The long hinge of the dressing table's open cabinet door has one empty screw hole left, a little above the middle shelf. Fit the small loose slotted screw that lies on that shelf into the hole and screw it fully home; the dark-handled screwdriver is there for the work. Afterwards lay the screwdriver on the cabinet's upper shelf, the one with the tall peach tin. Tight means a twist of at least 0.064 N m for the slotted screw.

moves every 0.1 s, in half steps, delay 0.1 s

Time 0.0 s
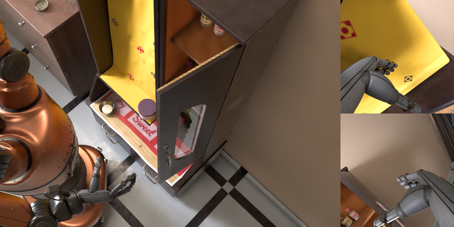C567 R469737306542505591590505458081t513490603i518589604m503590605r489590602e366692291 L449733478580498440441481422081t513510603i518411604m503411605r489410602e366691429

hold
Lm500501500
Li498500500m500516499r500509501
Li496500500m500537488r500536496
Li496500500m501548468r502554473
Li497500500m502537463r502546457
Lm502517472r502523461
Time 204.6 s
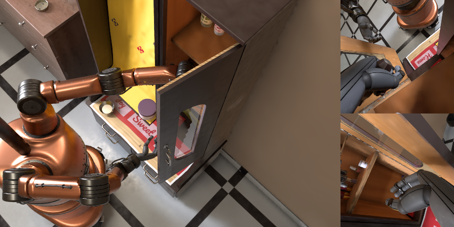C567 R491878375528493596586546478013t512527604i518552605m503552605r489553603e444804307 L522857416535586537547450572000t528443585i519467558m505470556r495474554e449827418

L499498497
L497498496
L497498496
L497498496
hold
L497498496
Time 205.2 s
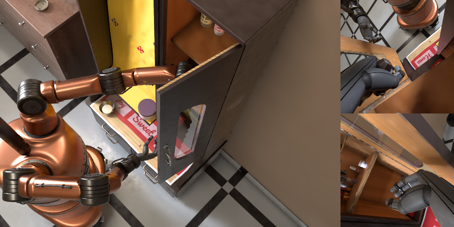C567 R491878375528493596586546478013t512527604i518552605m503552605r489553603e444804307 L522857416535586537547450572000t528443585i519467558m505470556r495474554e449828419

L497498496
hold
L501500498
hold
L501498498500500500500
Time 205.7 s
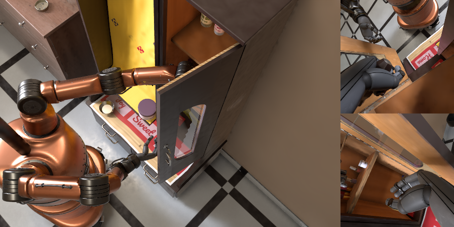C567 R491878375528493596586546478013t512527604i518552605m503552605r489553603e444804307 L522857415535586537547450573000t528443585i519467558m505470556r495474554e449828419

Lm499496499
Lm498495500
Lm498495500
L498500499m498495499
L495500502m499496497e500500513
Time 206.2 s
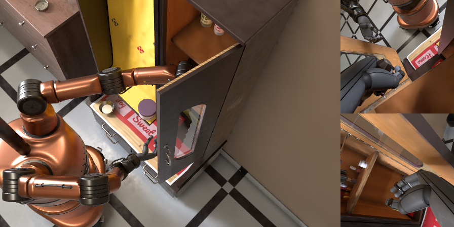C567 R491878375528493596586546478013t512527604i518552605m503552605r489553603e444804307 L522857415536586537547450573000t528443585i519467558m504469558r495474554e449828420

L495500504m500497496e498496512
L499500506e498494504
L501500503e499494497
L503500499
hold
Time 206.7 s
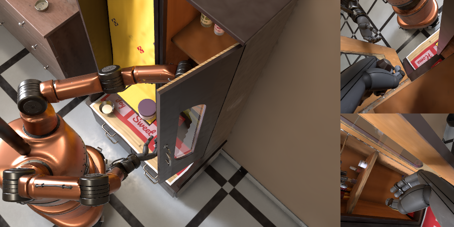C567 R491878375528493596586546478013t512527604i518552605m503552605r489553603e444804307 L522858416535586537547450572000t528443585i519467558m504469558r494474554e449827421

L502498496
hold
hold
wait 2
L499498497
L497498496
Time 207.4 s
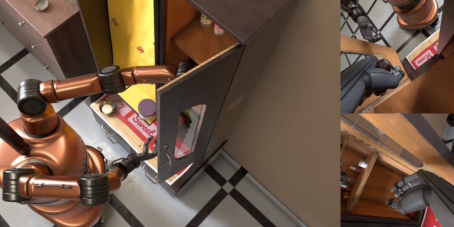C567 R491878375528493596586546478013t512527604i518552605m503552605r489553603e444804307 L522858416535586537547450572000t528443585i519467558m504469558r494474554e449826420

L497498496
L497498496
L497496496
hold
L497496496
